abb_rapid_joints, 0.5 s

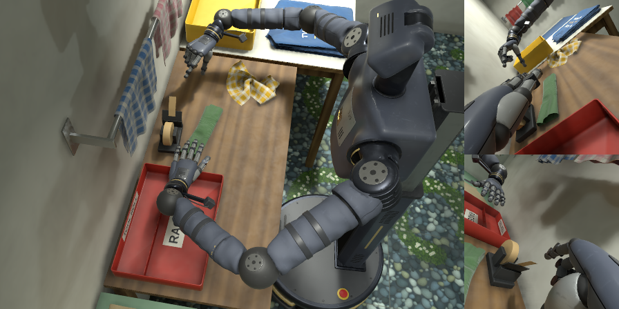R joints 36 57 -38 71 138 -59 -87, 583 -320 923, 28 51 -81, 38 72 58, 72, tips 15 -12 123, 16 105 123, 6 44 75, -10 40 66, -21 39 60. L joints 66 39 -84 78 -46 53 97, 533 71 882, -2 -37 -93, 8 93 -37, 30, tips 56 -104 74, 27 -144 97, 4 -153 102, -17 -144 98, -40 -123 85. Torso joints 706. Base. Camera 377 765 2099, 3 -54 -84, -99 -10 3
T_ROB_R: MoveAbsJ [35.9,57.1,-37.9,70.7,137.6,-59.2,-86.9], vmax, fine, tool0;
T_ROB_R: g_MoveTo 71.8;
T_ROB_R: Set_thumb [15.2,-12.3,123.0];
T_ROB_R: Set_index [15.7,105.5,123.4];
T_ROB_R: Set_middle [6.0,43.6,74.7];
T_ROB_R: Set_ring [-10.1,39.8,66.0];
T_ROB_R: Set_little [-21.5,39.2,59.6];
T_ROB_L: MoveAbsJ [66.2,38.7,-84.2,77.5,-45.8,53.5,96.6], vmax, fine, tool0;
T_ROB_L: g_MoveTo 29.6;
T_ROB_L: Set_thumb [55.8,-103.9,74.3];
T_ROB_L: Set_index [27.1,-143.7,97.0];
T_ROB_L: Set_middle [4.3,-153.5,101.8];
T_ROB_L: Set_ring [-17.4,-144.3,97.7];
T_ROB_L: Set_little [-39.7,-122.8,84.9];
Set_torso [706.0];
Set_base [0.0,0.0,0.0];

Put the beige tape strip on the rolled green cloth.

T_ROB_R: MoveAbsJ [35.8,57.1,-37.9,70.8,137.7,-59.2,-86.9], vmax, fine, tool0;
T_ROB_R: g_MoveTo 71.7;
T_ROB_R: Set_thumb [15.6,-11.9,123.0];
T_ROB_R: Set_index [15.6,105.3,123.5];
T_ROB_R: Set_middle [5.9,43.8,75.1];
T_ROB_R: Set_ring [-10.3,39.9,66.2];
T_ROB_R: Set_little [-21.3,38.8,59.5];
T_ROB_L: MoveAbsJ [65.2,43.5,-85.5,87.3,-47.6,48.7,99.5], vmax, fine, tool0;
T_ROB_L: g_MoveTo 29.9;
T_ROB_L: Set_thumb [56.7,-103.6,74.5];
T_ROB_L: Set_index [27.2,-143.7,96.9];
T_ROB_L: Set_middle [4.3,-153.0,102.0];
T_ROB_L: Set_ring [-17.3,-144.2,97.8];
T_ROB_L: Set_little [-39.7,-122.9,84.8];
Set_base [33.7,0.0,0.0];
